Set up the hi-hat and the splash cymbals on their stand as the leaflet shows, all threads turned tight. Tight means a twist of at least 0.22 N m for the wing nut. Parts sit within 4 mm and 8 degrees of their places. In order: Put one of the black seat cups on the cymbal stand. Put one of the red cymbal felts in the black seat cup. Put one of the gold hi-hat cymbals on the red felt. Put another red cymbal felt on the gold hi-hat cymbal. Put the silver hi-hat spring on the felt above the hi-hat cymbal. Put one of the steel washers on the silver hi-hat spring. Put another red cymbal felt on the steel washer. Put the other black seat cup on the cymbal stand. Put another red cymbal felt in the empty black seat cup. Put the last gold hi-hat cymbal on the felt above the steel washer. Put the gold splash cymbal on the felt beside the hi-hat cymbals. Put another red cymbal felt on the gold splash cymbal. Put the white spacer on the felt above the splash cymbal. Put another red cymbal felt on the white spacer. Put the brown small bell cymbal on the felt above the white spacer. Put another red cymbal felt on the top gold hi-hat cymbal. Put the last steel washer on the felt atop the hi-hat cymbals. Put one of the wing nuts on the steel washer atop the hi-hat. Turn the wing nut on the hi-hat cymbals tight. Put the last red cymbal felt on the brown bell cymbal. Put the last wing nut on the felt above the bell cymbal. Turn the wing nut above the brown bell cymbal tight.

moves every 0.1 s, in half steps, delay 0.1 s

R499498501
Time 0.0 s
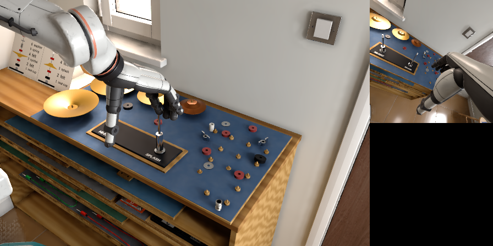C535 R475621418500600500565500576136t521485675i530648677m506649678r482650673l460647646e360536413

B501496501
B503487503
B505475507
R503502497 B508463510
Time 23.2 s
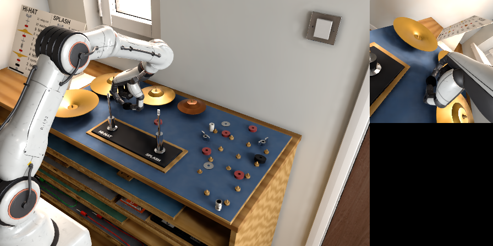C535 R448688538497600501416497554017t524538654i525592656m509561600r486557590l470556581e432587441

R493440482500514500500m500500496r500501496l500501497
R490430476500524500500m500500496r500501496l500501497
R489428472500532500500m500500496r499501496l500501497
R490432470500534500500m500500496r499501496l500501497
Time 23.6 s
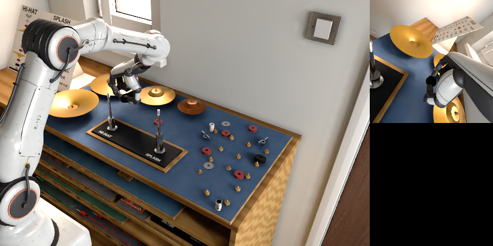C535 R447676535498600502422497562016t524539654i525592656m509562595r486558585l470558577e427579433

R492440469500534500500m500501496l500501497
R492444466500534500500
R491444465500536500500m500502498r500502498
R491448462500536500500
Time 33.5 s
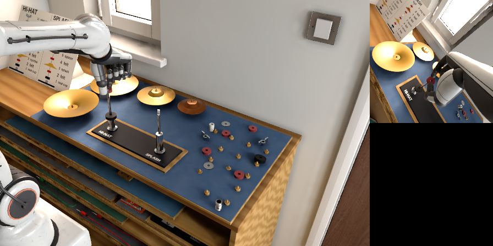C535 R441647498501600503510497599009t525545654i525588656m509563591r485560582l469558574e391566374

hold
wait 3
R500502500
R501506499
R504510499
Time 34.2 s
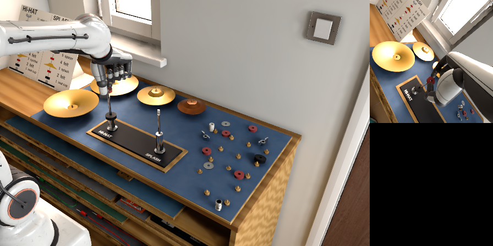C535 R441647498501600503510497599009t525545654i525588656m509563591r485560582l469558574e392566375

R503510497
R501508499
R500508500
R500510500
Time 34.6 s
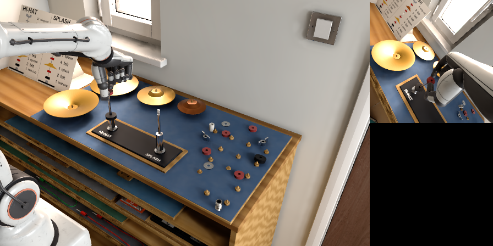C535 R442649498501600503510497599009t525545654i525588656m509563591r485560582l469558574e392566375

R500498500
hold
hold
hold
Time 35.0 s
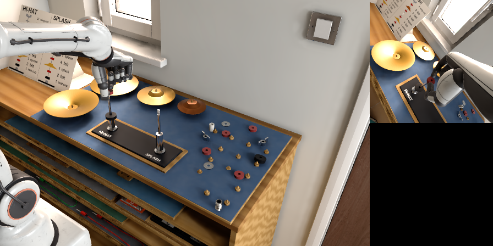C535 R442649498500600503510497599009t525546653i525588656m509563591r485560582l469558574e392566375

hold
hold
R500500497
hold
hold
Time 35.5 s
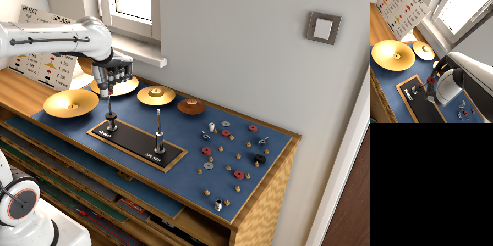C535 R442649498501600503510497599009t525546653i525588656m509563591r485560582l469558574e392566375

hold
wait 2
R500498500
R499498499504500499500
R499498496510500496500
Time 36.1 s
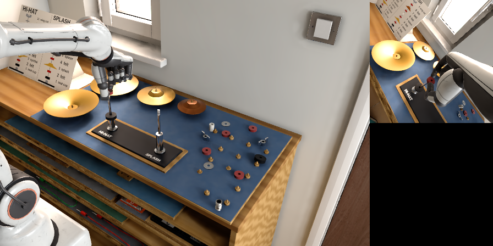C535 R442649498501600503510497599009t525546654i525588656m509563591r485560582l469558574e392566375

R499500496511500494500
R500504497
R501506499501500499500
R501508499
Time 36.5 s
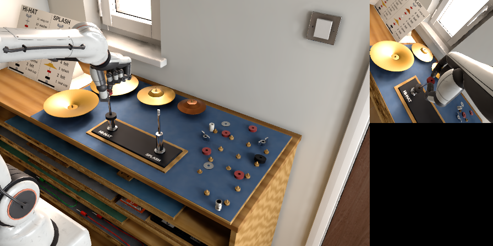C535 R442649498503600509509491599009t525546654i525588656m509563591r485560582l469558574e390567372

R500508500t500502500i500496498
R500508500
R500506500
hold
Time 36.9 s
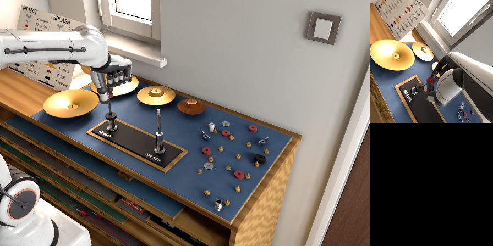C535 R442651498503600509509491599009t525545654i525588656m509563591r485560582l469558574e390566372

hold
hold
hold
hold
R503500500
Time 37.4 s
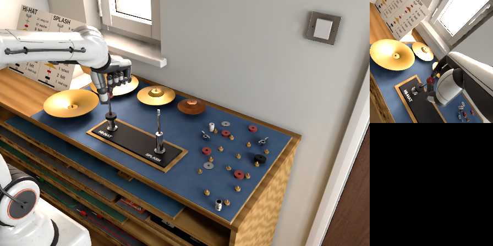C535 R442652498503600509509491599009t525545654i525587656m509563591r485560582l469558574e390566372

hold
hold
hold
R500524500
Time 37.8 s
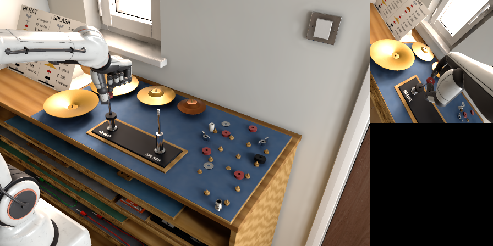C535 R442652498503600509509491599009t525545654i525587655m509563591r485560582l469558574e390566372

R500550500
R501570499
R501572499
R501558499
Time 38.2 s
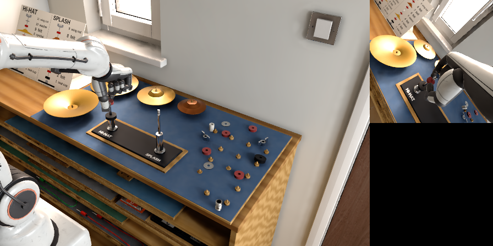C535 R442661498503600509509491599009t525545654i525587655m509563591r485560582l469558574e392566375

R501540499
R501520499
hold
R501502499
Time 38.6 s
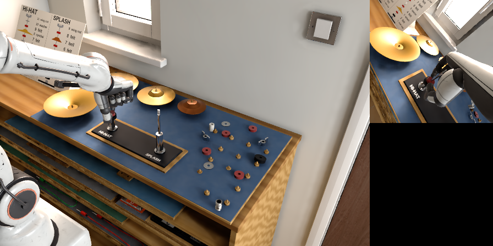C535 R442670498503600509509491599009t525545654i525587655m509563591r485560582l469558574e394565379

hold
Ri500499500
Rt500501500
R501500499t500499500i500501500
R501498499t500498500i500501500
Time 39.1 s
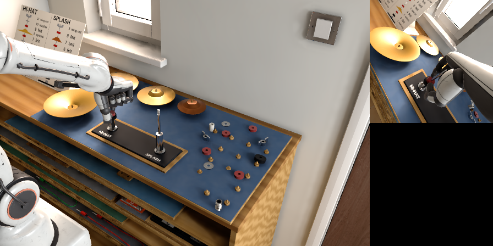C535 R442670498504600509509491599009t525545654i525587656m509563591r485560582l469558574e394565379

R501492499t500497500i500502500
R507462496t500497500i500502500
R510430493t499496500i499505500m500500502r500499502l500499502
R507410499m500499507r500500505
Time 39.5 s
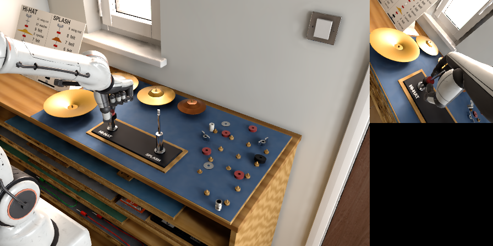C535 R442667497504600509509491599013t525542654i525590656m509563591r485560582l469558574e393565377

R503404511t499497501m500499510r500499506l501498508
R487414532i500502501m500499510r500499504
R471442548m500500507r500500503l500500504
R458502546r500500503l500500503
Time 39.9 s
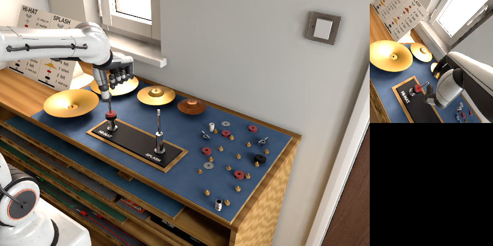C535 R442647500504599509509490599018t524538655i524594656m509562601r486559588l470556581e391566373

R453554535r500500503
R460584511m500500501r500500503
R469592491503500500500r500500503l501499501
R482584476r500499502l501499501
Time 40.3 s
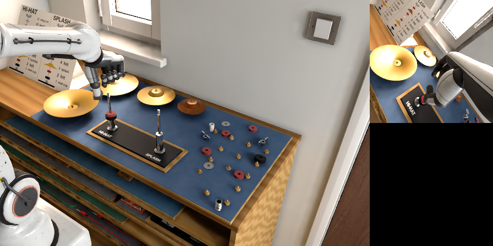C535 R433655507504600508509492599019t524538655i524595657m509562605r486558591l469556583e396565377

R490568470
R496536479r500499501
R497520486r500499502
Rr500498504
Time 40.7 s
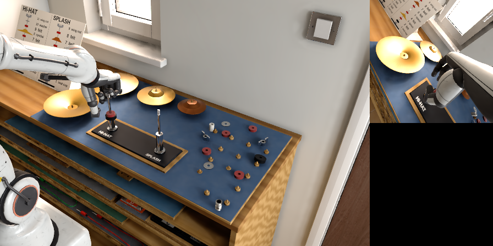C535 R431667504505600508509491599019t524538655i524595657m509562605r485561588l470555584e396565377

Rr500497505
Rr500498504
Rt500497505i499506507m499500506
Rt500483517i499522519m498506530r500492521l501497507
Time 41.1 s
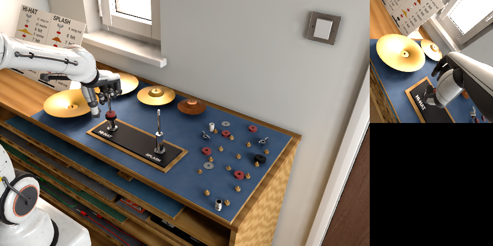C535 R432668504507600507508493599019t524538655i524595657m509562605r486562587l470555584e396565377

R493512493t499463522i501541521m497537561r498512563l501501537
Rt501456515i504544511m498572564r494556585l496533566
Rt500465504i502529500m499572540r495589579l488580561
R504508504499500501500t498489500i504500500m499532511r496571563l486591543
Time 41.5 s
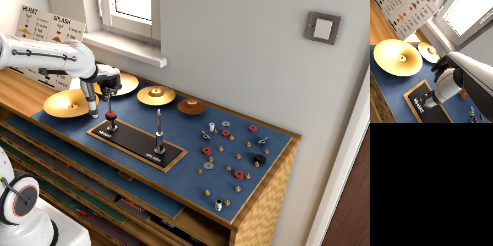C535 R431661505506599511511489599090t523504677i525636679m506594666r485557612l470548607e395565375

R503504506499500501500t497508499i504488501m500504500r501526503l490585542
R500508500503496500500r502497498l493559507
Rt499511499i501492499l502503499
Rt500505500i500495499
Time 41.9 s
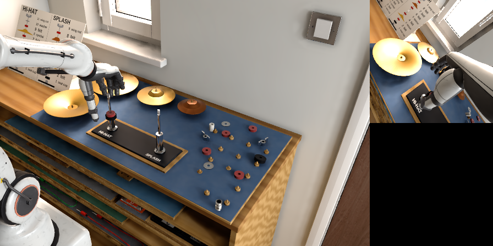C535 R431662505509599510510489599111t521499677i530634679m506629678r482629674l459636652e395566374

Rt500502500i500501499m500498500r500499500l501499500
R491484506499496501500t500506500i500497500m500493500r500494500l500499500
R480466514496490499500t500511500i500492500m500488500r500489500l499496501
R464454526489478494500t500513500i500486500m500488500r500489500l499491501
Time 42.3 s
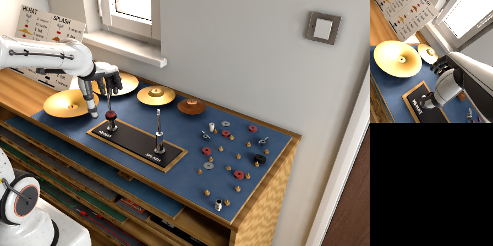C535 R430660506507599511509488599103t521505676i530631678m506626678r482628673l462629654e395566374

R452452533482468490500t500512500i500487500m500488500r500489500l499492500
R444458540478462488500t500511500i500487500m500488500r500488500
R440466542478462488500t500510500i500487500m500488500r500488500l500493499
R439476543478462488500t500509500i500488500m500488500r500488500l500491499
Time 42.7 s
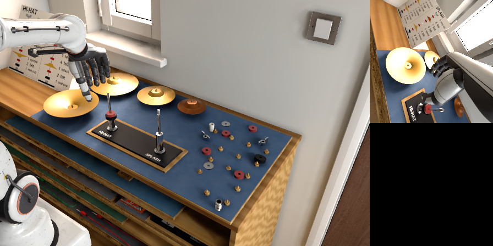C535 R421651512513599501487501599072t522520676i530614678m506611678r482613673l461617656e399564381

R437484542478462488500t500509500i500489500m500488500r500487500l500490500
R436490537478462486500t500509500i500489500m500488500r500487500l500489500
R436496535479464484500t500509500i500489500m500490500r500488500l500488500
R435500533479464484500t500510500i500490500m500495500r500494499l500489500
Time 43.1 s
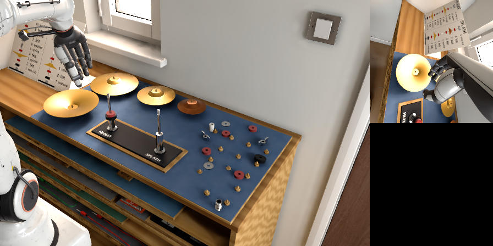C535 R407647520526596489460521589045t522531677i530599678m506595678r482597673l461606655e402564398

R433502532479464484500t500510500i500496500m500497500r500497499l500495500
R430502529478466483500t500499500i500501500m500499500l500495500
R429504525478466483500t500506498i500496499m500497499l500497500
R428506523479466481500t500503500i500498500m499500500
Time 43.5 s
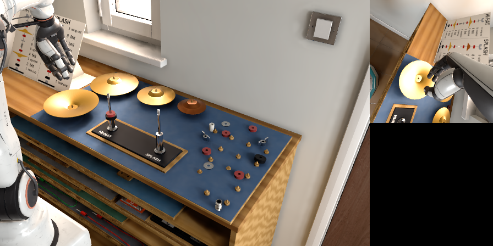C535 R393647527543589482443542570028t522541677i530592678m506589678r482590672l461595655e399568416

R423506522479468479500t500507499m500499500
R418508522478468477500t501512497i500496499m500497499
R415510519478468477500t500500501i500500501m500501500
R415514516479470476500t500502500i500498500m500499500
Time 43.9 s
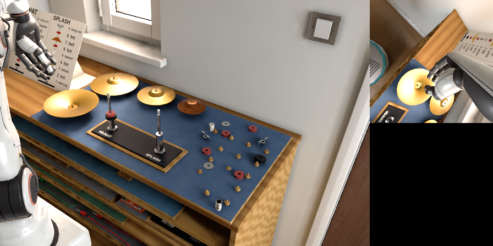C535 R377647533561577482436561546020t522547675i530589678m506588677r482590672l461593655e389576434

R416520512482474476500t499493502i500502501m500503501
R433538506483476477500
R460558500486478480500
R494566494487484481500
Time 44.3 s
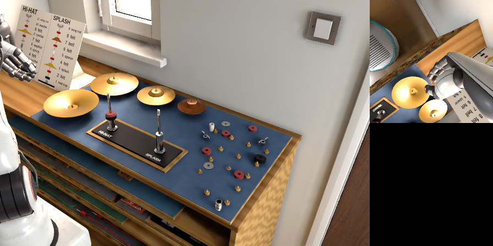C535 R360652536577563486441577523022t521545676i530588678m506589678r482590672l461593655e375590448

R523560492490488484500
R530544493494492491500
R526528495500496497500
R514512497
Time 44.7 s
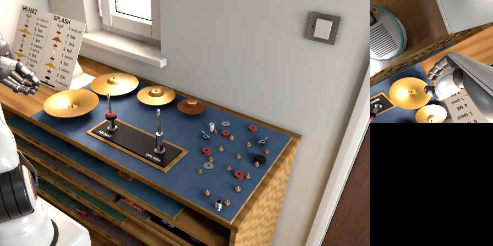C535 R363664535585552490449585511024t521544676i530589678m506589678r482590672l461593655e372594450

R509506497
hold
hold
hold
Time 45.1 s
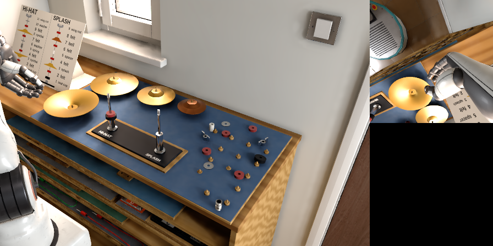C535 R365667535585552490449585512024t521544676i530589678m506589678r482590672l461593655e373593450

hold
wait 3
R501498496
hold
hold
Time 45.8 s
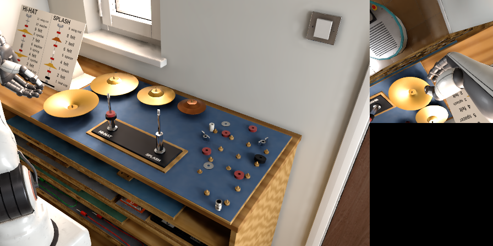C535 R365666535585552490449585512024t521544676i530589678m506589678r482590672l461593655e373593449

hold
R502518487494498500500
R504534479492496500500
R516536479493498501500
R528524483496500501500
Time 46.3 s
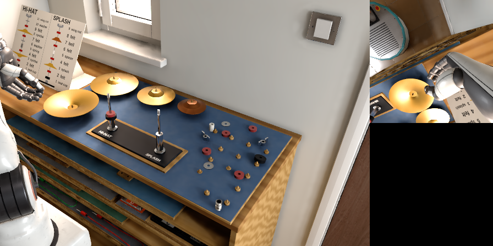C535 R365671533585552490449586508024t521544676i530589678m506589678r482590672l461593655e373593449

R544518488
R548510492500500500500
R537498495499500490500
R518492496497500480500
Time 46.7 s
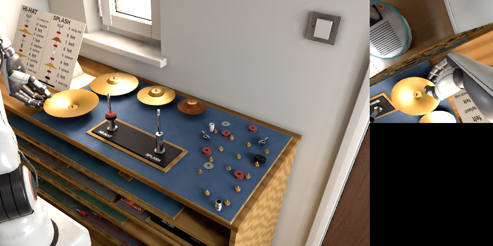C535 R374675530585552489449586506024t521544676i530589678m506589678r482590672l461593655e377590448

R503490497497500475500
R499488499497500475500
R499492499497500483500
hold
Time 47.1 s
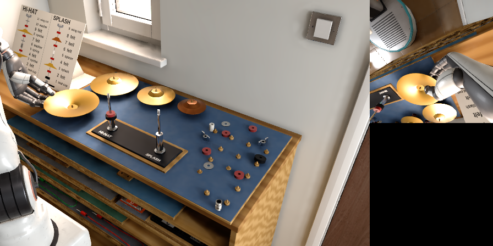C535 R376672530592537488463593505025t521544676i530589678m506590678r482590672l461593655e373593450

hold
hold
R500498497t500502500i500497500m500498500r500499500l500497500
Rt500504500i500494500m500495500r500496500l500495500
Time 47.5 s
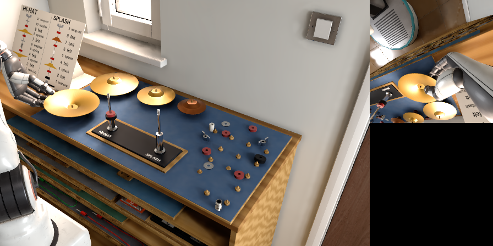C535 R376672530593534488466594504025t521544676i530589678m506590678r482590672l461593655e372595451

Rt500504500m500495500l500495500
Rt500504501i500494500m500495500r500496500l500495500
Rt500503501i500494500m500495500r500496500l500495500
Rt500504500i500494500m500494500r500496500l500494500
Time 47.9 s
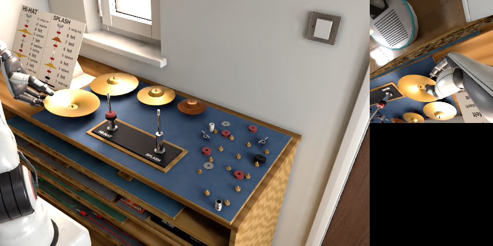C535 R376672530593534488466594504014t521548677i530583679m506584678r482586672l461586655e372595451

Rt500506500i500493500m500494500r500496500l500494500
Rt500506499i500493499m500494499r500496500l500494500
Rt500505499m500494499r500496500l501495500
Rt500505500r500496500
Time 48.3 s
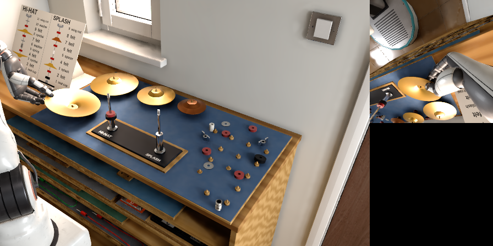C535 R376672530593534488466594504001t522554677i530575678m506577678r482581672l460579655e372595451

Rt500503499i500497499m500500499r500494500l500496500
Rt501513495i499492497m500498498r500491500l500496500
Rt502522491i499487495m500496497
Rt503525490i499486494m501494497r500497499
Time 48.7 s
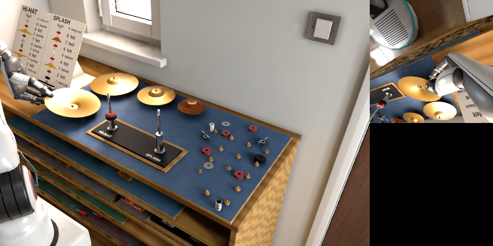C535 R376672530593534488466594504000t522556676i530574678m506576677r482574673l461574655e372595451

Ri499485494m501495498r501497499
R500496497499500490500
R501492499497500477500t502523491
R501488499496498467500
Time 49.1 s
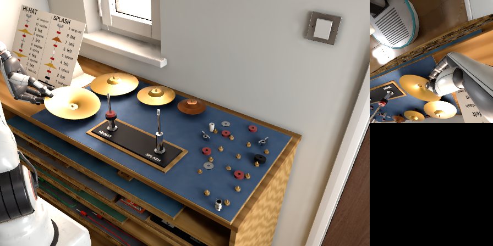C535 R376672530595530488471596503000t522557676i530574678m506574677r483572673l461573655e371595451

R503480497495498463500
R499466499495500463500
R497452500496500465500
R494450497498500472500
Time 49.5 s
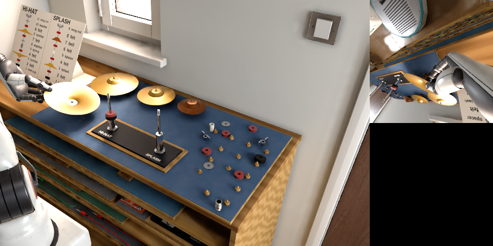C535 R377665530599505488495600500000t522556676i530574678m506575677r483572673l461573655e366603455

R494456497499500482500
R499470499499500487500
R501482499
Rt502525490m500496499
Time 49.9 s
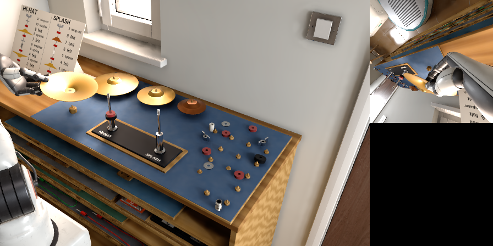C535 R376657530599495488505600499000t522556676i530574678m506575677r483572673l461573655e363606456

hold
hold
hold
hold
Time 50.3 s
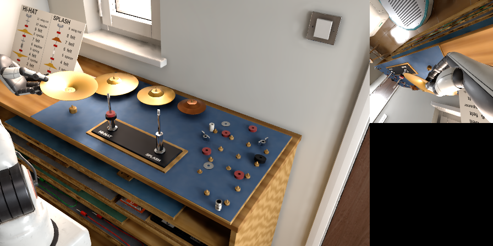C535 R376656530599494488506600499000t522556676i530574678m506575677r483572673l461573655e363607456

R516476485499500496500
R533456471499500493500
R553446454499500493500
R567452443497500491500
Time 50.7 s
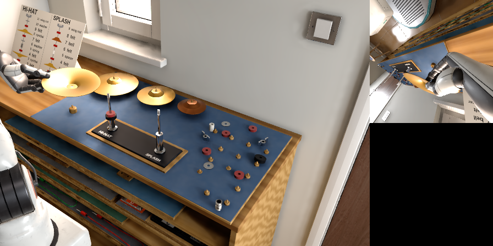C535 R380651526599492488508600498000t522556676i530574678m506575677r483571673l461573655e365602453

R577456439499502490500
R583462439499502490500
R583472439497502491500m500497499r500497498
R586478436497502491500
